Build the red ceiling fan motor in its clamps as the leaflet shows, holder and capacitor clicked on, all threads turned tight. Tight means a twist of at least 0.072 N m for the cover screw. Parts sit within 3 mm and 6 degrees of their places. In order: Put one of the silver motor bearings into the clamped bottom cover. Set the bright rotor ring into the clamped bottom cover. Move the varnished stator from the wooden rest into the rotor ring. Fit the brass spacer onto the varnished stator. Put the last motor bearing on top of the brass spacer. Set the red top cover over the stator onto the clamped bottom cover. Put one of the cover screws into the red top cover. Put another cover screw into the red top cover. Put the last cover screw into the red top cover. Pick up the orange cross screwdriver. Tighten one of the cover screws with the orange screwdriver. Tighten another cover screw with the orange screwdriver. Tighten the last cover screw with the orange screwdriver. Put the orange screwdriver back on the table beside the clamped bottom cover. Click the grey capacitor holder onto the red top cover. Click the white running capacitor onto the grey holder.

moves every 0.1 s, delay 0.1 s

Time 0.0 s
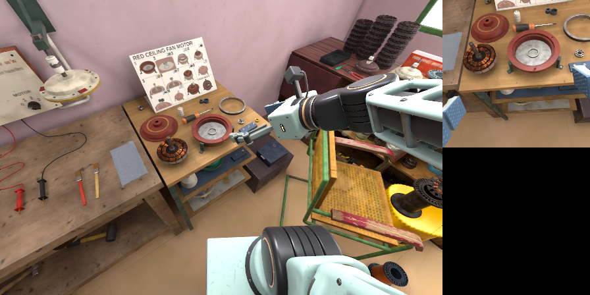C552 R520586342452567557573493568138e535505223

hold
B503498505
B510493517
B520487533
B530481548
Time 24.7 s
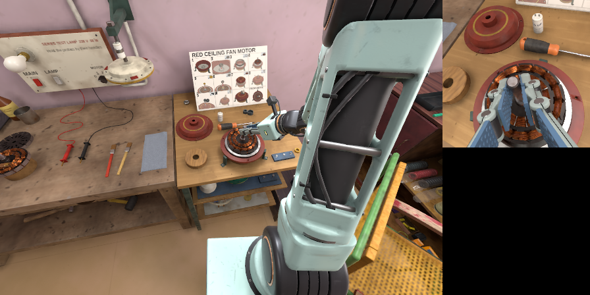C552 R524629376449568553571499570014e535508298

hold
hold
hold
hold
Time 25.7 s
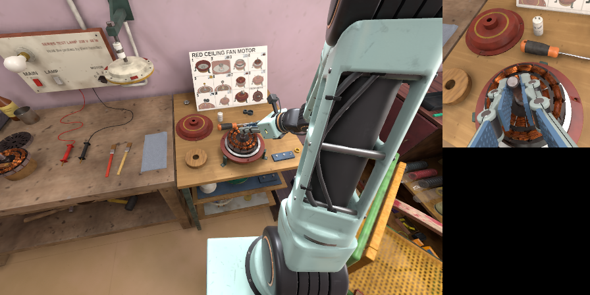C552 R524627376449567553571499570014e535507297

hold
R500497497498500499500
R501498497496500497500
R502499498
R502500499500500500500
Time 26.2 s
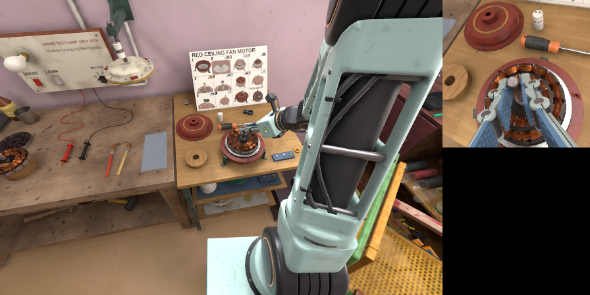C552 R524628376451571550571500570014e534506296

R501501498
R500501498
R500501498
R501501499
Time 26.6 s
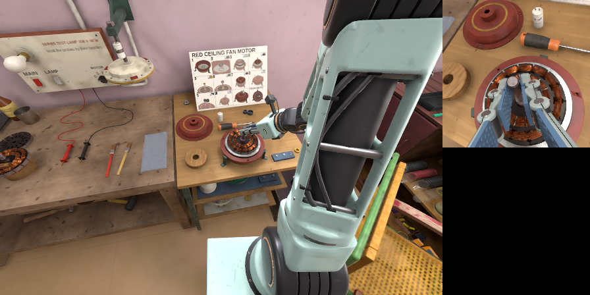C552 R524630376451571550571500570014e534507297

R501501499500500500500
R501501499
R501501498
R501501498
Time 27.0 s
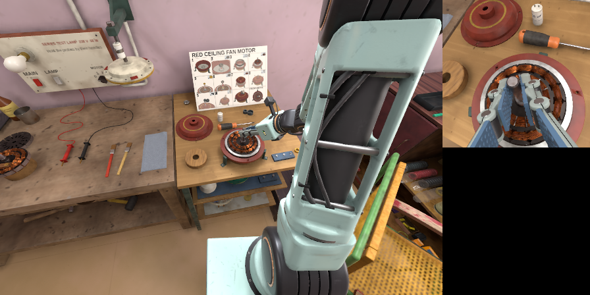C552 R524632376451572550571500570014e534508299

R501501498
R501501498
R501499499
hold
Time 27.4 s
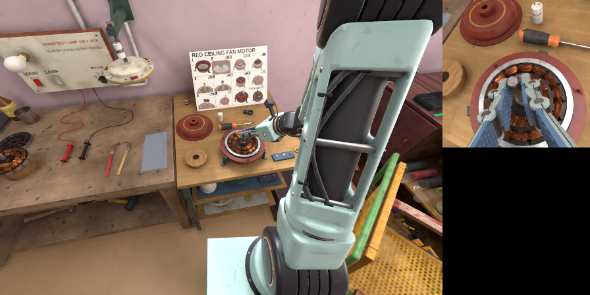C552 R524633376451571550571500570014e535509301

hold
R501497499
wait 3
R501496499
hold
hold
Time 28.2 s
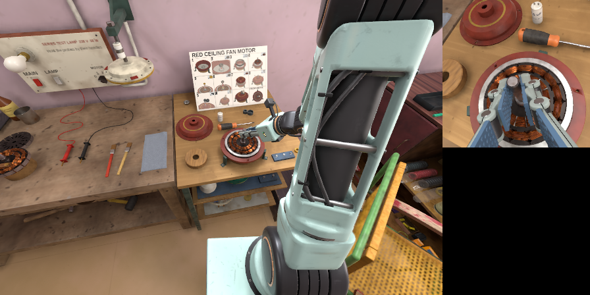C552 R524633376451571550571500570014e535508300

hold
R500500499500500500516
hold
R500500499
hold
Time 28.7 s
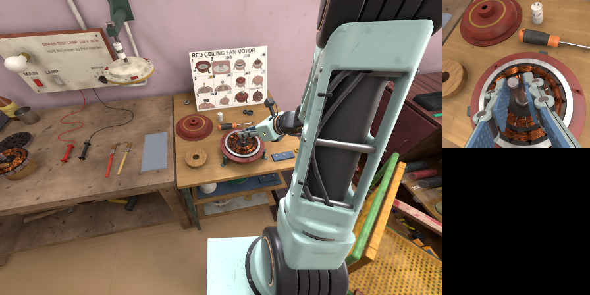C552 R524633376451571550571500570028e535508301

hold
hold
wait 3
R500501500
hold
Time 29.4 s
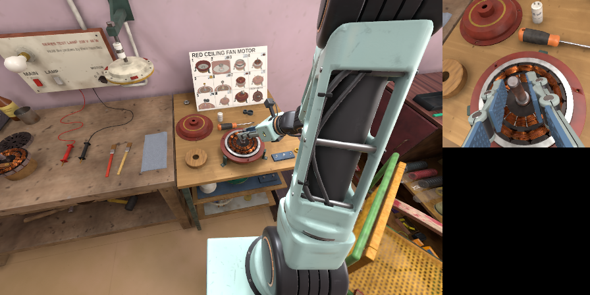C552 R524633376451571550571500570030e535509301

hold
R500499500
R500492500
R500483500500501500500
R502471501497505499500
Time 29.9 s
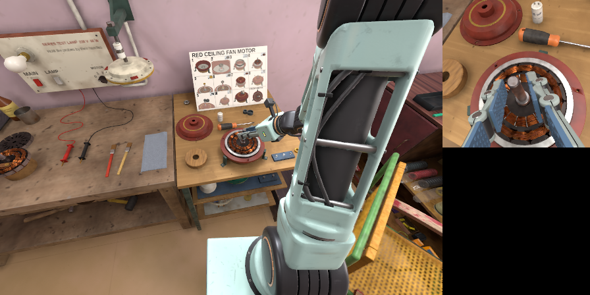C552 R524632376451571550571500570030e535508300

R504463502494509498500
R511456506492513497500
R520456510491515496507
R533466514492516496500
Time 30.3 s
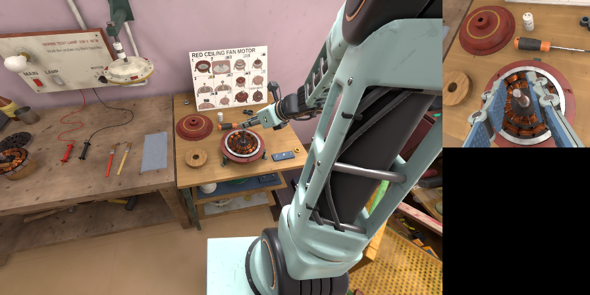C552 R527617377459576550580503561030e533501284

R542479516492516497500
R548497515492516497500
R551511512493517497500
R549522507494518496500
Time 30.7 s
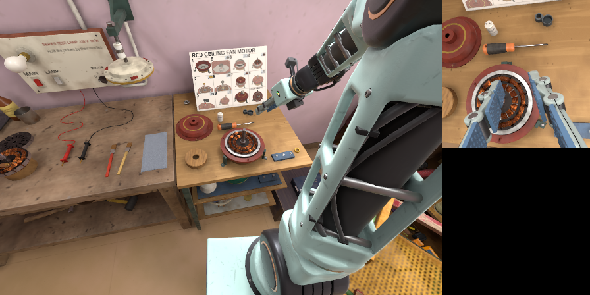C552 R543607383475584548592505540037e532501281

R545528503495517496500
R541532499499517497500
R537534496504517497500
R530531494506515497500
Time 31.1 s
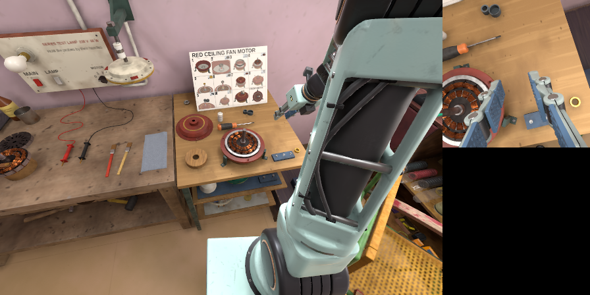C552 R563619385490588547599503515037e533504291

R524528493506513497500
R521527493506511498500
R518526491505510499500
R516523491505509499500
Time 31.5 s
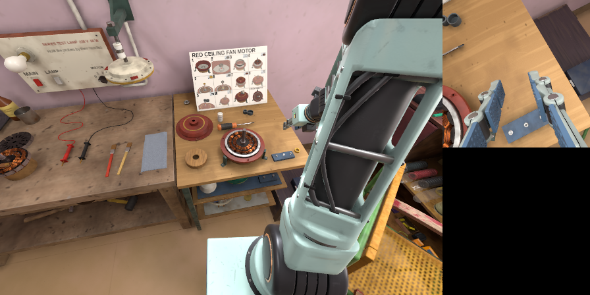C552 R575631382503583555600499495037e540506296

R514522492505509499500e492511523
R515526491506510499500e482518534
R518533490508512498500
R521535489509514498500
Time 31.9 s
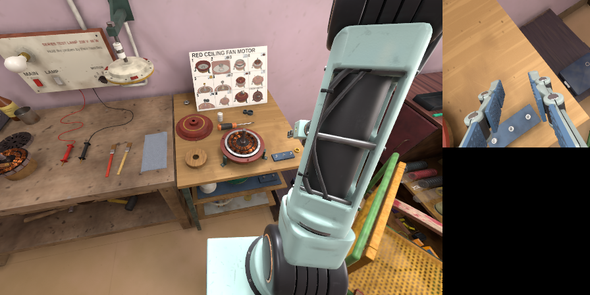C552 R581642378511579560598500482037e538512306

R516529492508511498500
R509520496505507498500
R504509499502504499500
R500502500
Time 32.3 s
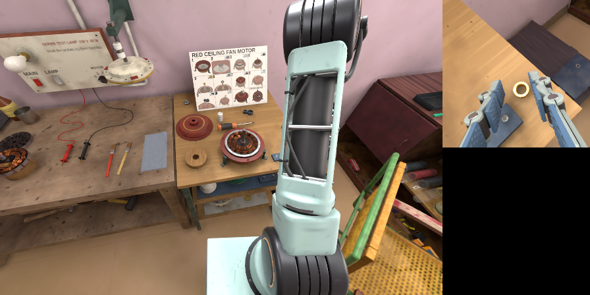C552 R588655374523572566594500467037e535525323

hold
hold
hold
R501505502501500500500
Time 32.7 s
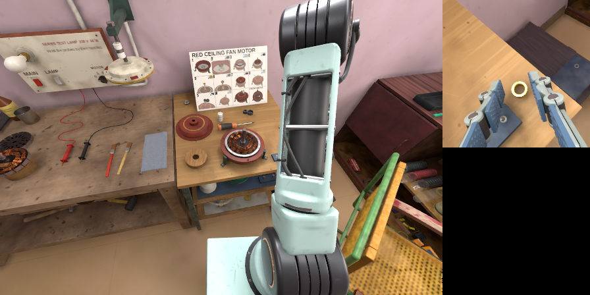C552 R588656374524572565594500465037e534525323

R502511503
R502513504
R501510504
R501506501
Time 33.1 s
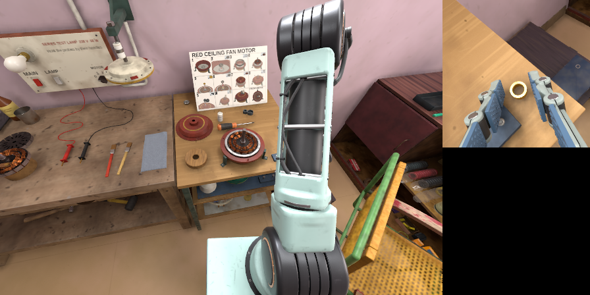C552 R588659375524571566594500465037e535529327

hold
hold
R500500500500500500473
hold
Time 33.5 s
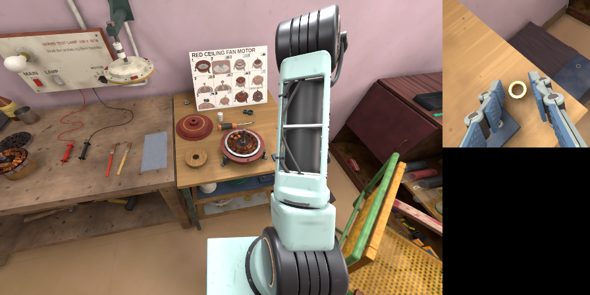C552 R588661376524571566594500465037e535531328

hold
hold
hold
hold
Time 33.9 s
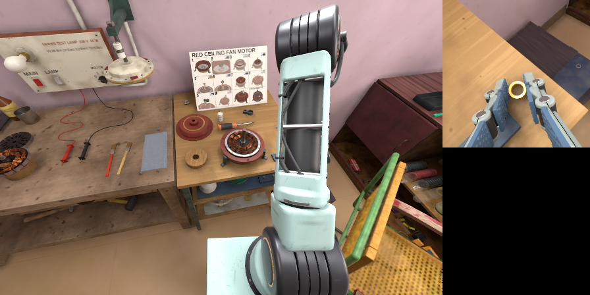C552 R588661376524571566594500465023e535531328

hold
hold
R500495500
R499489500500499500500
R493481500500495500500
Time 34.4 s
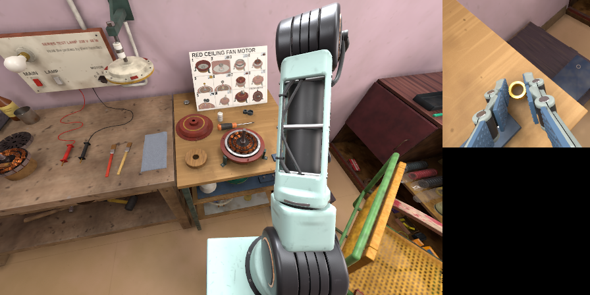C552 R588659376524571566594500466023e535530327

R485474500499491500500
R474469500498487500500
R466467500498484500500
R461467499499483501500
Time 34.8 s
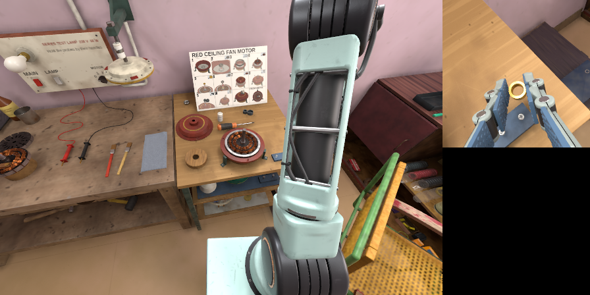C552 R580648376514572568598499480023e535520317

R458468500499483501500
R456470499499483501500
R456472500499483501500
R455473500500482501500
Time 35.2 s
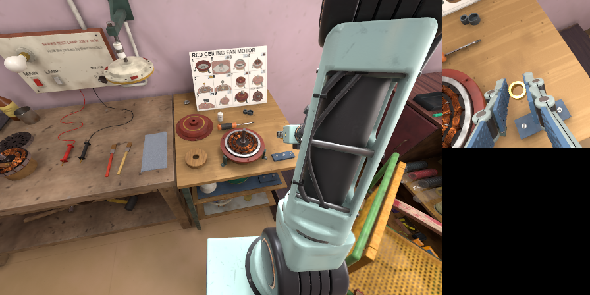C552 R562634376497573568600499504023e534507299

R455474500500482501500
R454476499501482501500
R453477500501483501500
R452481500501483501500
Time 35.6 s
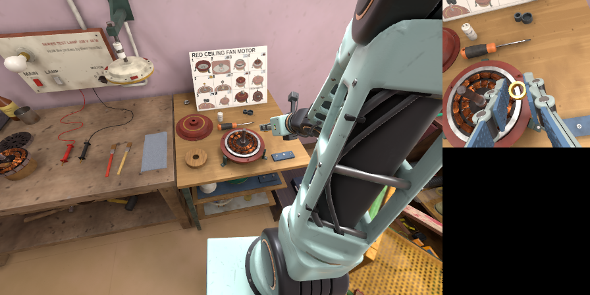C552 R543623376480573566595499530023e533502284

R454485500501484501500
R465497500502487502500
R478507499502491502500
R490508500501495501500
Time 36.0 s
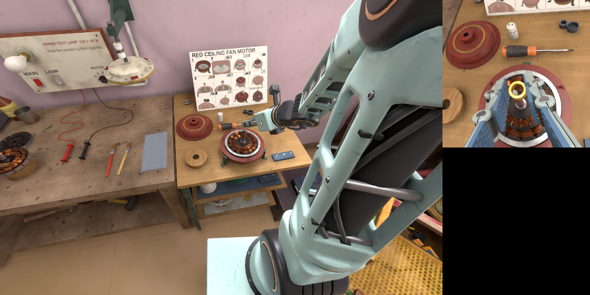C552 R526619376466571561587500549023e532500280

R497503500
hold
hold
R500504500499500500500
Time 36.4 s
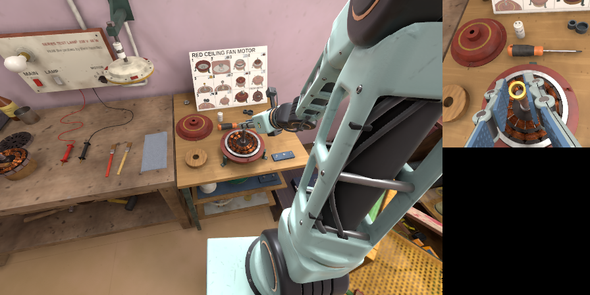C552 R524620376464571561586500552023e532501283

R500509500498500501500
R500513500
R501515500
R501517500
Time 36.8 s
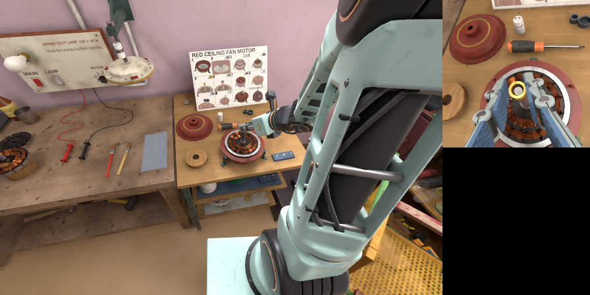C552 R524625376463571559586502552023e531502286

R500521500
R500523500500501499500
R500522500
R501521499
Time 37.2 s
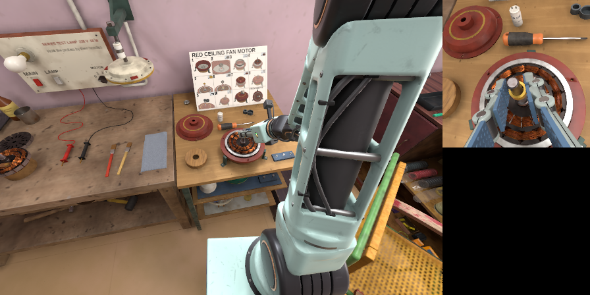C552 R524634376463571560586501551023e531506295

R501519500
R501512500
hold
hold
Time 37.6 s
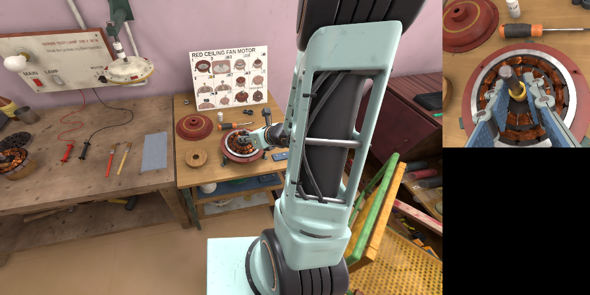C552 R524640375463571560586501551023e530510303

hold
R500500500500500500514
hold
hold
hold
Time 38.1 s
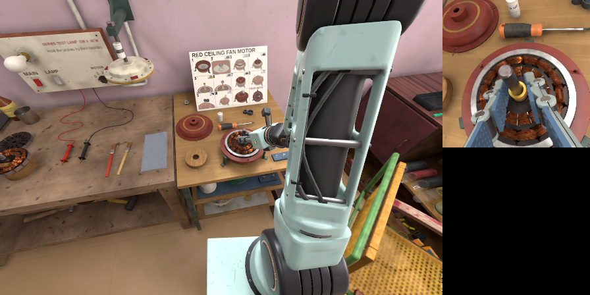C552 R524640376464571560586501551030e530510304

hold
hold
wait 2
R500490500
R500481500
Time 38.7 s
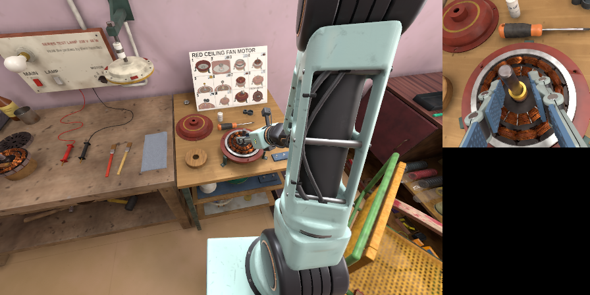C552 R524640376464572560586501551037e530510303

R500478499
R500479500
R500479501
R498478502
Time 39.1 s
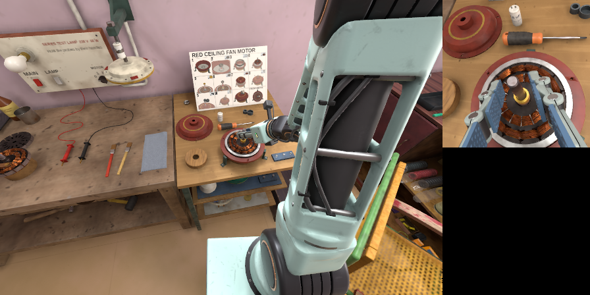C552 R524631375464572560586501551037e531505294

R489478511499501500500
R479479523498502499500
R471483534498502498500
R466488540499503498500
